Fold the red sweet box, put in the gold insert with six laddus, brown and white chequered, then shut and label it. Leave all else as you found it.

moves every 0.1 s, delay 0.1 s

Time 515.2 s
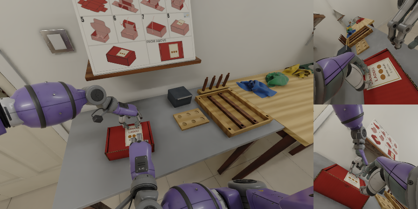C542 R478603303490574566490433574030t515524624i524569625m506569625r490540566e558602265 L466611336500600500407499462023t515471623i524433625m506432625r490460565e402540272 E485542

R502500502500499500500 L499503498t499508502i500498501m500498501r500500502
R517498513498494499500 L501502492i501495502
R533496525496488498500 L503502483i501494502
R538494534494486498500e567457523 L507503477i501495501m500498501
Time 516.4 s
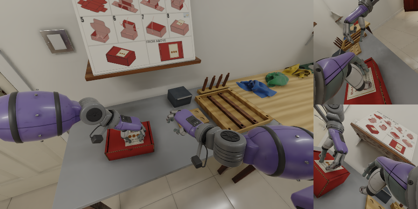C542 R512598326472585545455447572029t515524624i524569625m506569625r490540566e609554270 L471612318499600500407499462028t515474624i524430626m506432625r490460566e396535268 E485542

hold
hold
Li499501500
L499501498i499501500
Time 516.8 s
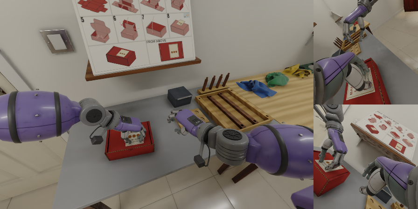C542 R513598326472585545455447572029t515524624i524569625m506569625r490540566e609553269 L471612318499600500407499462027t515474624i524431626m507433625r490460566e396533268 E485542

L499495499i499502500
L497487498i500501500
L487476494
L474470488500499500500m499501499
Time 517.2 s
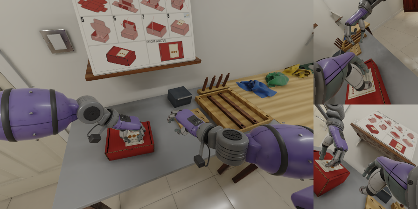C542 R513598326472585545455447572029t515524624i524569625m506569625r490540566e609553269 L470608317499600499407499463027t515474624i524432626m507431626r490460566e396532267 E485542

L463475484501497498500
L458483482501496496500e469496458
L455490482501495496500e470500453
L454493483502495496500e475505453
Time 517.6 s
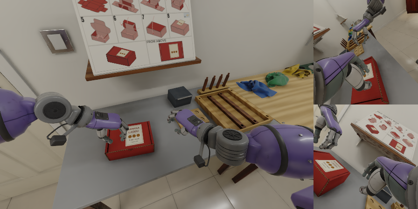C542 R513598326472585545455447572029t515524624i524569625m506569625r490540566e610553269 L452598309503600502410504457027t515474624i524432626m506432625r490460566e381528248 E485542

L454494483502494495500e478507450
L454495483502494495500e483507451
L454495483502494496500
L458495485502495496500
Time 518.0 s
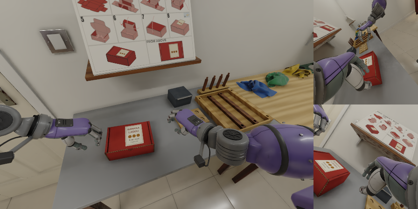C542 R513598326472585545455447572029t515524624i524569625m506569625r490540566e610553269 L434595303509599506414511450027t515474624i524432626m506432625r490460566e374530231 E485542

L473497490
hold
hold
hold
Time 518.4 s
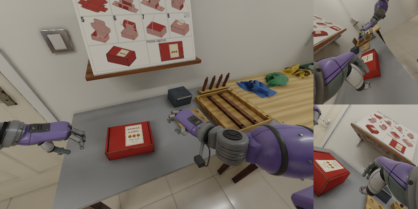C542 R513598326472585545455447572029t515524624i524569625m506569625r490540566e609553269 L425594299512599508416514448027t515474624i524432626m506432625r490460566e372532219 E485542

Rt500497500i499503500m501503501 Lt500502500i500497500m500497500
Rt500491500i499509500m501509501 Lt500508500i500492500m500492500
Rt500486500i500514500m500514500 Lt500513500i500487500m500487500
Rt500483500i500516500m500517500 Lt501517500i500484500m500484500
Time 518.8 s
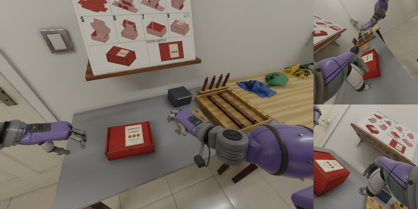C542 R513598326472585545455447572041t515519625i523575625m507575626r490540566e609553269 L425594299512599507416514448037t514479625i524427626m506427625r490460566e372532219 E485542

Rt500482500i500517500m500517500 Lt501518500i500483500m500483500
Rt500482500i500515500m500517500 Lt500518500i500483500m500482500
Rt500483499i500517499m500517500 Lt500518499i500484500m500482500
Rt500488498m500513499 Lt500514498i500489499m500486500
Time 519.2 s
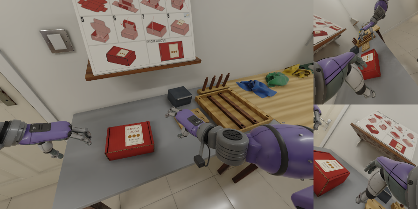C542 R513598326472585545455447572085t515496625i524596626m506597626r490540566e609553269 L425594299512599507416514448081t515501625i524405626m506405625r490460566e372532219 E485542

Li500492498
Rm500502500
Lm500499500
hold
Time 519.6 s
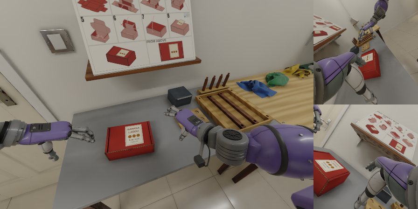C542 R513598326472585545455447572096t515488623i524605624m507606625r490540566e609553269 L425594299512599507416514448096t515512623i524395624m506394625r490460566e372532219 E485542

hold
hold
hold
hold
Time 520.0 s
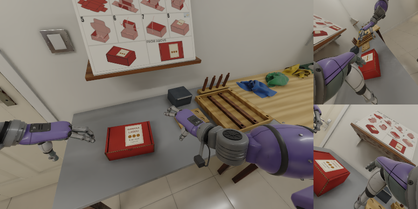C542 R513598326472585545455447572096t515487623i524605624m507606626r490540566e609553269 L425594299512599507416514448096t515512623i524394624m506394625r490460566e372532219 E485542

hold
hold
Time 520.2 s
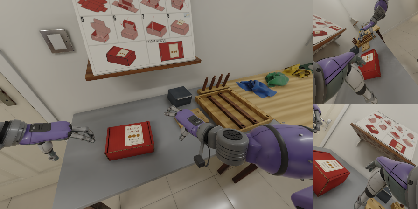C542 R513598326472585545455447572096t515487623i524605624m507606626r490540566e609553269 L425594299512599507416514448096t515512623i524394624m506394625r490460566e372532219 E485542

hold
hold
hold
hold
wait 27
done
